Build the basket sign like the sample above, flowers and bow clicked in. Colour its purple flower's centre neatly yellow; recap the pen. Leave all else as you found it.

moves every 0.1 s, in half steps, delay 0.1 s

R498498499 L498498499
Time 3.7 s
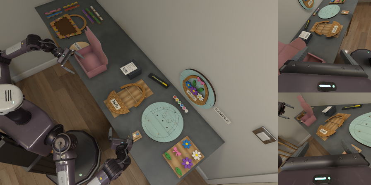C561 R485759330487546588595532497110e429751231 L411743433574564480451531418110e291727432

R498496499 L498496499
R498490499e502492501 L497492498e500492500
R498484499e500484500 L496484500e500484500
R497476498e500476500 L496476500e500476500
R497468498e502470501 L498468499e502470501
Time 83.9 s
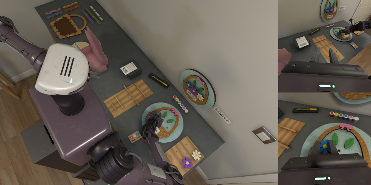C561 R548789369536564568588500453020e544705259 L448738413586551499499500400030e361631396

hold
hold
hold
R499500497
R499510497
R499522497
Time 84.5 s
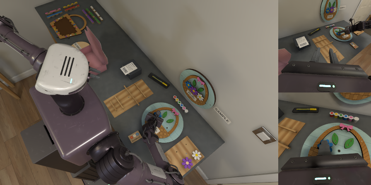C561 R548790369537564568588500453000e544705259 L448738413586551499499500400030e361631396

R499526497e497508515
R499524497
R500534493
R498544489
R497546486
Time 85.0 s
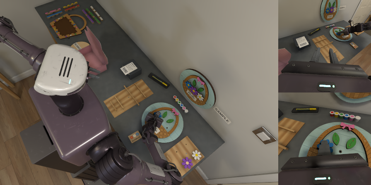C561 R548792371538561570588500452000e543707262 L447737412586551499499500400030e361631396

R495544485
R498532484
R498518484
R500504488
R501492491
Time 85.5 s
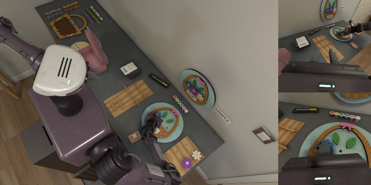C561 R548792370537562569588500453000e544706261 L448738413586551499499500400030e361631396

R499488494
hold
hold
hold
R518476476
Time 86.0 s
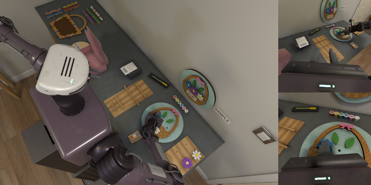C561 R548791369537564568588500453000e544705260 L448738413586551499499500400030e361631395

R539456454502500501540
R554466435503500499540
R562486423504500498540
R565496418504500498540
R564498420501500498540
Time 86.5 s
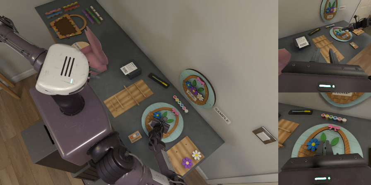C561 R561784354537562569588500453023e548694244 L448737412586551499499500400030e361631396

R566498421501500498540
R566498421503500499527
R566498421503500499500
R566498421504500498500
R567498419
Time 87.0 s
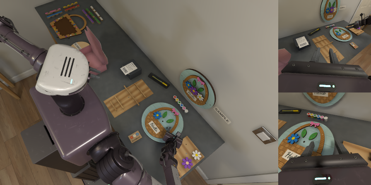C561 R579784333538561570588500453072e547685232 L448738413586551499499500400030e361631396

R564496420503500499500e498472477
R564496423503500499500
R566498421502500497500
R564498423502500497500
R563498424
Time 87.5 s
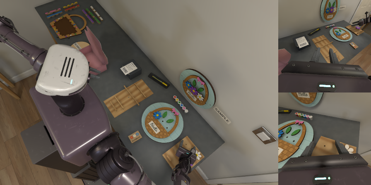C561 R597784311539558571588499453072e545680227 L448738412586551499499500400030e361631396

R553510441503500499500
R541522462
R523516484
hold
hold
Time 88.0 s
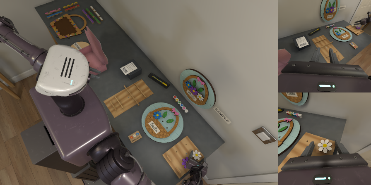C561 R608787300538557573588500453072e545682229 L448737412586551499499500400030e361631396

hold
hold
hold
R497500501
hold
R497500501
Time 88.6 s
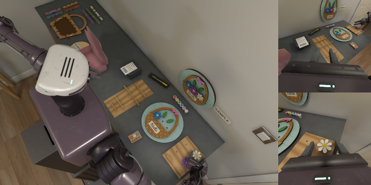C561 R608787300539557572588500453072e545682229 L448738412586551499499500400030e361631396

hold
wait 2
R503512509500502500500
R507526522
R507528519
R503522509
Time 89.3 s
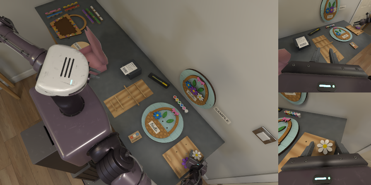C561 R609790302539557572588500452072e546686231 L448737412586551499499500400030e361631396

R499510502
hold
hold
R498498499500500500476
hold
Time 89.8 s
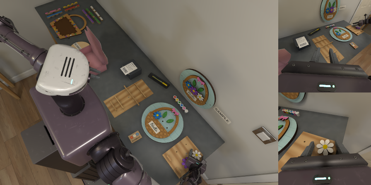C561 R609793303539557572588500452072e546688234 L448737412586551499499500400030e361631396

hold
R498500499
hold
hold
R498498499
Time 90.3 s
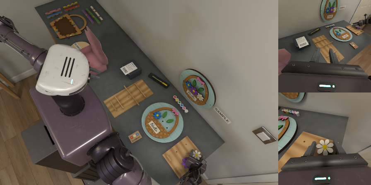C561 R610793303539557572588500452059e546689234 L448738412586551499499500400030e361631396

hold
R497492501
R492462505
R483436515
R456446543
R433476564
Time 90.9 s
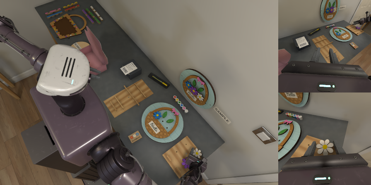C561 R605784308539557572588500452059e546681228 L448737412586551499499500400030e361631396

R422496576e505504510
R421502578
R423502579501498498500
R419504576
R419502576
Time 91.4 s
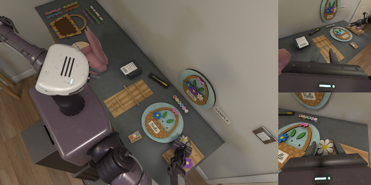C561 R586784327539557572588499453059e547684231 L448738413586551499499500400030e361631396

R420502575
R425504571
R434508565e502534542
R453522543
R476532522
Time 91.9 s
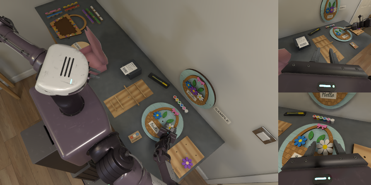C561 R566786347539557572588500453059e547693241 L448738413586551499500500400030e361631396

R488524507
hold
hold
hold
hold
hold
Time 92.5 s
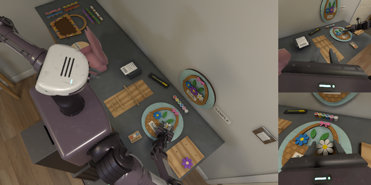C561 R564790349539557572588500453059e546697245 L448738413586551499499500400030e361631396

R501498498
R502498497
hold
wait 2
R501502498496500502500
R503508499494502506500
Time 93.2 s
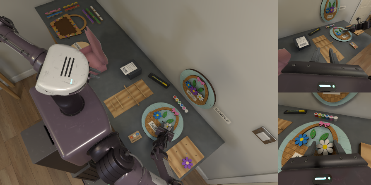C561 R565790349539557572588500453059e546697245 L448738413586551499499500400030e361631396

R501510498
R498512499
R498514499
R499516497
R499514497
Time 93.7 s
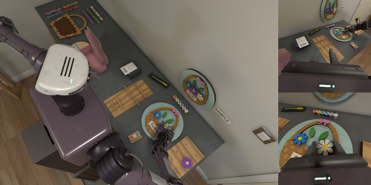C561 R565793349538560571588501452059e546698246 L448738413586551499499500400030e361631396

R499516497
R499516497
R499514497
R499504497
R499494497
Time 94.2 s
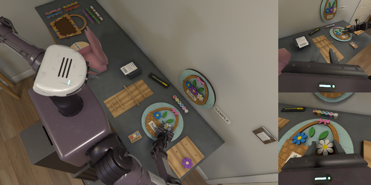C561 R565794349539559571588500452059e545699247 L448738412586551499499500400030e361631396

R499492497
hold
hold
hold
hold
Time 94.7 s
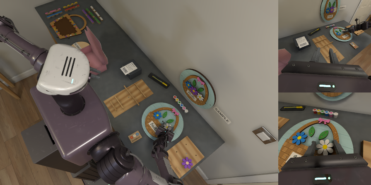C561 R565794349538560570588500452059e546698246 L448738413586551499500500400030e361631395

hold
R498494499502500501511
hold
hold
hold
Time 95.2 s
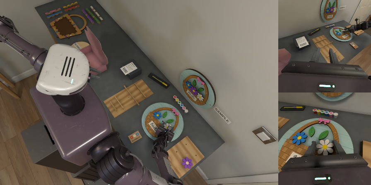C561 R565793349538561570588500452059e546698246 L448738413586551499499500400030e361631396

hold
hold
hold
R503478492
R506448483
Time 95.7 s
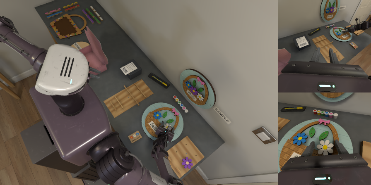C561 R565792349538560570588501452070e546697245 L448738413586551499499500400030e361631396

R518448454
R527470422501500498512
R536486404
R539494399
R541498400
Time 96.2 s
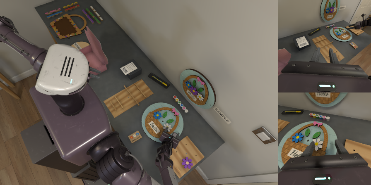C561 R572783331539560570588500452078e545684230 L448738412586551499499500400030e361631396

R540498402
R539494404503498499500
R540494402
R538496401
R539496404
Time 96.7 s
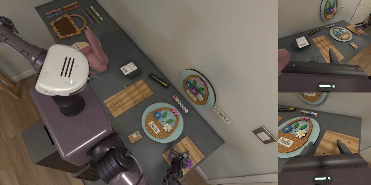C561 R583782304538559571588500453082e541675220 L448738412586551499499500400030e361631396

R536506419501500498500
R532518440
R519518467
hold
hold
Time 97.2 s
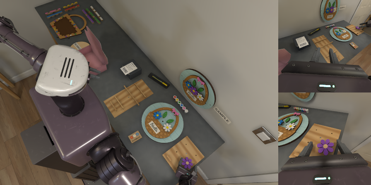C561 R591785288538558572588500453082e541675219 L448738412586551499499500400030e361631396

hold
hold
hold
hold
R498500499
hold
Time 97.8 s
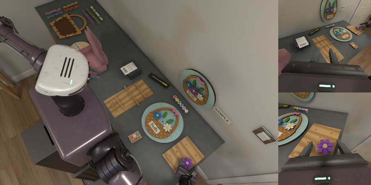C561 R591785288538558572588500453082e540675219 L448738412586551499499500400030e361631396

hold
R502514511e511512517
R507526522
R507526519
R501524506
R497512501
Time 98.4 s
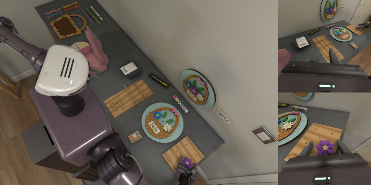C561 R592790291538558572588500453082e543680224 L448738413586551499499500400030e361631396

hold
R498498499
R498498499500502500476
hold
hold
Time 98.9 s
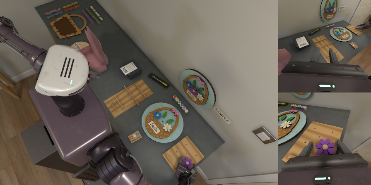C561 R592791291539558571588500452082e542681224 L448738412586551499499500400030e361631396

hold
hold
hold
R497494501
R497466505
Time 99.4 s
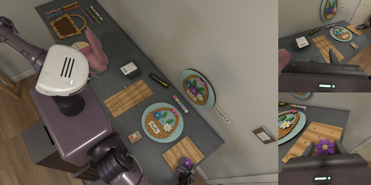C561 R592791291539558571588500452069e542680224 L448738412586551499499500400030e361631396

R491440513
R476448541
R461472570
R456492586500498500500
R456500590
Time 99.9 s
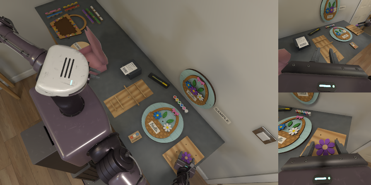C561 R587781302539558571588500452069e543675221 L448737412586551499500500400030e361631396

R454502589
R453502587
R454502585
R453502587e515534543
R452502588
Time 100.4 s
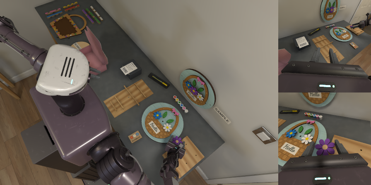C561 R575782327538558572588500452069e546684231 L448738412586551499499500400030e361631396

R455502588
R456502586
R454502585
R458504580
R463508569
